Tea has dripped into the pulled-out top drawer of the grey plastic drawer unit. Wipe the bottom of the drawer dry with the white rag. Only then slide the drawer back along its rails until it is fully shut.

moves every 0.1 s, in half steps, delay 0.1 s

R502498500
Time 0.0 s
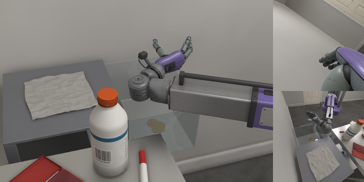C537 R531643512501483598600491497093t515490622i521603619m504605623r487605619l472601598e527656456

R500492500502496500500
R494482498508490501500
R486472497514482501500
R480466493518474499500
R475464492520468495500t500504500i500497501m500496500r500496500l500498501
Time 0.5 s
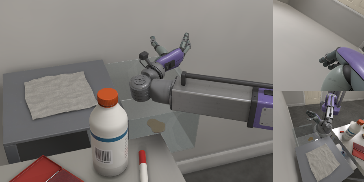C537 R528638511489474596599490508093t515490622i521603619m504605623r487605619l472602598e530655454

R473466492522466495500t500505500i500496501m500495500r500495500l500497502
R471470492522466493500i500496501m500495500
R471472492520466493500t500504500m500495500r500496500
R472474494519466491500t500503500r500497500l500497501
R470476494519466491500
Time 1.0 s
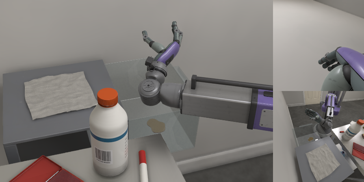C537 R517629508456458580590478538086t515497622i521599620m504598623r488598620l472597601e537657452

R470478494517466489500i500499501
R470480494517468487500t500501500i500497501m500499500r500499500
R467482492517468485500i500498501
R465484492515466483500
R465486492513466483500
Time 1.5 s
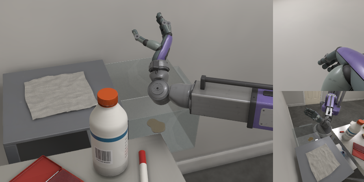C537 R506624505430456556571460558084t515498622i521597621m504597623r488597620l472596601e545658454

R464488494513468481500r500501500
R461490492511470479500
R461492492509470477500m500501500
R459496493508470475500
R459498493508472473500
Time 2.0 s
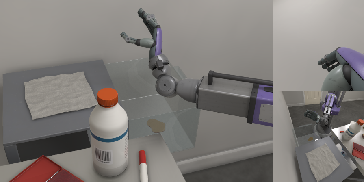C537 R494623502410469530543443570084t515498622i521597621m504597623r488598620l472596601e550656460

R457500493506474472500
R457502493506474470500
R455506491504476468500
R453508489502478468500
R453512489502480466500
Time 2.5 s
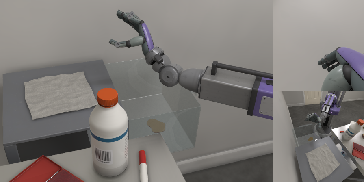C537 R482626499401492511513434574084t515498622i521597621m504597623r488598620l472596601e551650465

R451514489502482464500
R451516489500486464500
R451518489500488464500
R449522487500492462500
R447524487499494460500
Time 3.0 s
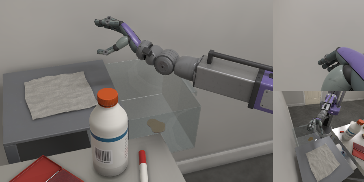C537 R467634495404529498479436574084t515498622i521597621m504597623r488598620l472596601e546642468

R447528483499496460500
R447528485497500460500
R447530485498504462500
R447532487500508462500
R447534485502508462500
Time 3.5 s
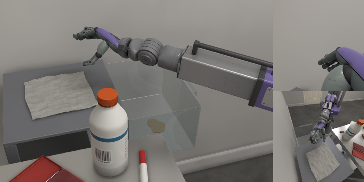C537 R453644491420560499460448576084t515498622i521597621m504597623r488598620l472596601e531633465

R447534483502512462500
R447536483502514464500
R447536483504516466500
R451534485504518468500
R457530487504518472500
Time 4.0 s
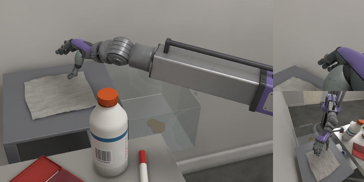C537 R440654488441581509456459580084t515498622i521597621m504597623r488598620l472596601e509629457

R467524488505514480500
R477516491505510486500
R488508495503508492500
hold
hold
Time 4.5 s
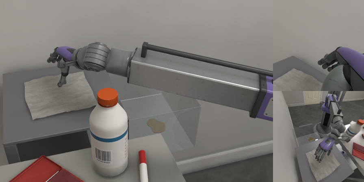C537 R435659486453587516459462583084t515498622i521597621m504597623r488598620l472596601e497629451

hold
hold
hold
R504494502
hold
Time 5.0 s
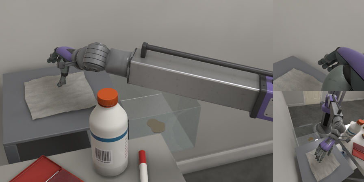C537 R435659486453587516459462583084t515498622i521597621m504597623r488598620l472596601e498629452

hold
hold
R506512500500500498500
R508526499498498496500
R508538499498498496500
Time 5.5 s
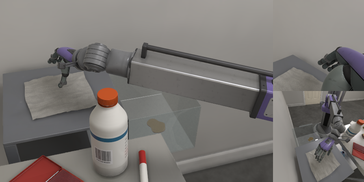C537 R436662486454587515458463583084t515498622i521597621m504597623r488598620l472596601e498631452

R510542499498500496500
R510540497498500496500
R508534497
R506524500500500498500
R506516500500500498500
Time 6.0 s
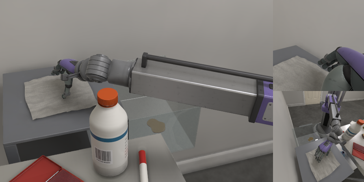C537 R437672486456589514457465583084t515498622i521597621m504597623r488598620l472596601e499639452

R504508500
R504502502
hold
hold
R502498500
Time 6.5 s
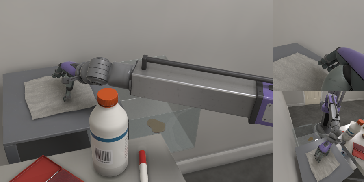C537 R437673486457589514456466583084t515498622i521597621m504597623r488598620l472596601e499640452

R502500500
R502504500
R502504500
R504504500
R506506500498500496500
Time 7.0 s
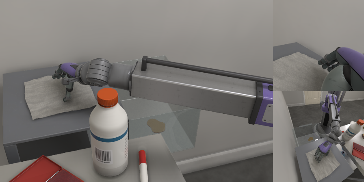C537 R438674486457589514456466583083t515499622i521597621m504597623r488598620l472596601e499641452

R512504497497500492500
R520504493497500488500t499497500
R525504488495500484500t497496499
R529504484495500478500t497495499
R533504484494500474500t496494499
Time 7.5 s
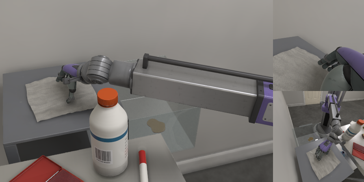C537 R442676483468594510453475585081t517501622i521597621m504597623r488598620l472596601e499637451

R535504484492500474500t496493499
R535504484490500473500
R531504484492500472500t497496500
R527504486492500474500
R521502491495500478500t500500501
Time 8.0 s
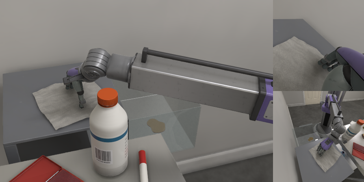C537 R452678478493600502449495586088t513494622i521597621m504597623r488598620l472596601e497632450

R516500495495500482500t501502500
R508498497t502503500
R504500500t502503500
hold
hold
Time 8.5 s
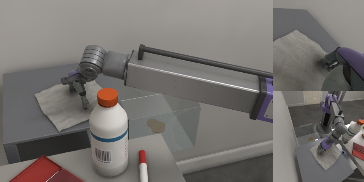C537 R453678477499600500449500586085t515498622i521597621m504597623r488598620l472596601e496630450

hold
R502500502
R502506502
R502510500
R502510500
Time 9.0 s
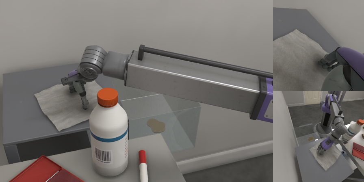C537 R453679477500600500449500586085t515498622i521597621m504598623r488598620l472596601e495631450

hold
Rm500499500
hold
hold
R502508502
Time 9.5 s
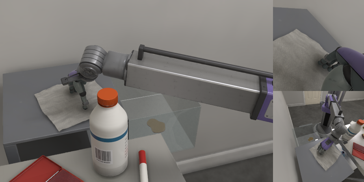C537 R453679477500600500449500586085t515498622i521597621m504598623r488598620l472596601e495631450

hold
Rm500498500
R502508500t500501501
Rm500498501
Rt500504501i500497501m500496501r500497500l500503499
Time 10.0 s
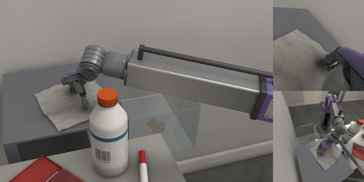C537 R453679477500600499449500586084t515498622i521597621m504597623r488598620l472596601e495631450

Rt500505500i500495501m500494500r500496500
Rt500504500m500495500r500496500
Rt500505500i500496501m500495500r500496500l500499501
Rt500505500i500496501m500494500r500496500
Ri500493501r500496500l500497501
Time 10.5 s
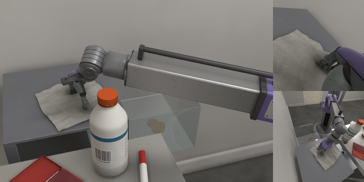C537 R453679477500600500449500586078t515499622i521591623m504593623r488592620l472598601e495631450

Rt500505500i500493500m500495500r500496500l500497502
Rt500505500i500495500m500495500r500496500
Ri500496500m500495500r500496500l500501500
Rt500505500i500494500m500495500r500496500l501498501
Rt500505500i500494500m500495500r500496500l501496501
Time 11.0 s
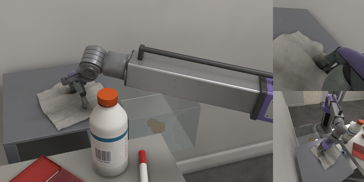C537 R453679477500600500449500586065t515504622i521581623m504586622r488585620l472595602e495631450

Ri500495500m500495500r500496500
Rt500505500i500495500m500495500r500495500l500498501
Rt500505500i500495500m500496500r500495500l500502499
Rt500505500i500495500m500496500r500495500
Rt500505500i500495500m500496501r500495500l500499501
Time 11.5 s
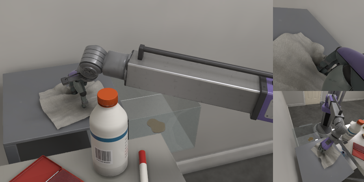C537 R453678477500600499449500586052t514509622i521573623m504579622r488578620l472593603e495630450

R500510502502500500500t500506500i500495500m500496501r500495500l500499501
Rt501506500i500495500m500496500r500495500l500498501
R502510502t501506500i500495500m500495500r500495500l500497501
Rt501506500i500495500m500495500r500494500l500496501
R502508502i500495500m500496500r500494500l500497501
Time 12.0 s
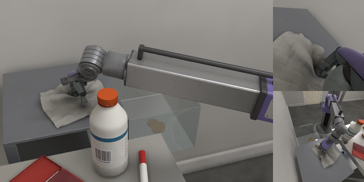C537 R453678477500600500449500586041t515514622i521566623m504573623r488570620l472588604e495630450

Rt500506500i500494499m500496500r500494500l500499500
Rt500506500i500494499m500496500r500494500l500501500
R500510502t500506500m500496500r500494500
Rt500506500m500496501r500494500
Rt501506500m500496501r500494500l500497501
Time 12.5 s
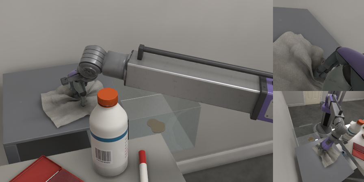C537 R453678477500600500449500586031t514517622i521560622m504567623r488561620l472589604e495630450

R502508502t501507500m500496500r500494500l500496501
Rt501506500m500495500r500494500l500496501
R502510502t500506500m500495500r500494500l500497501
Rt500506500r500494500l500500501
Rt500506500m500496500r500494500l500499500
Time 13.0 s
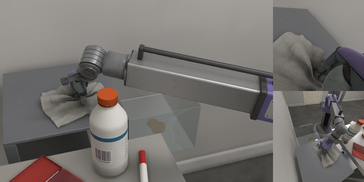C537 R453678477500600500449500586023t514521622i521560622m504560623r488552620l472585606e495630450

Rt501507500i500504501m500496500r500495499l500497501
R500508502m500496500
Rt501507500m500496501l500499500
Rt501507500m500496500r500499500l500497501
R502510502m500495500l500495501
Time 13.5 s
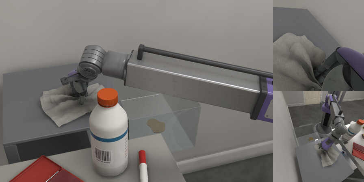C537 R453678477500600500449500586015t515528622i521563623m504553623r488548619l472581607e495630450

R502510502t500506500m500495500
Rt500506500m500495500l501495501
Rt500503500l501495501
Rt502517494i500490498m500496498r500503500l500493500
Rt504533484i499480494m501492495r500502500l500491500
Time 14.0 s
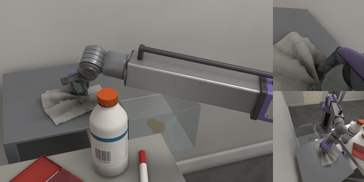C537 R453678477500600500449500586006t515533621i521561623m504548622r488548619l473573608e495631450

R502508502t507541475i499474490m501488493l500489500
Rt505538476i499479491m501487493r500498500l500489500
R500508500l500489500
Rt505537476i500479490l500489499
Rt505538475i499477489l500490498
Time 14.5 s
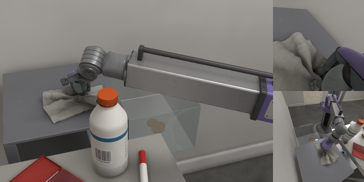C537 R453679477500600501449500586000t517540620i520556621m504547622r488548619l472556607e495631450

hold
hold
R504510502i498476489
hold
hold
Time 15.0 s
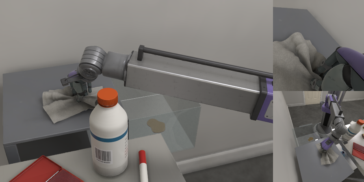C537 R453679477500600501449499586000t518541620i521557622m504546622r488547619l472549606e495631450

R502510502
R502508502
R502500502e500500502
R502488502e504486502
R502472502e502472500
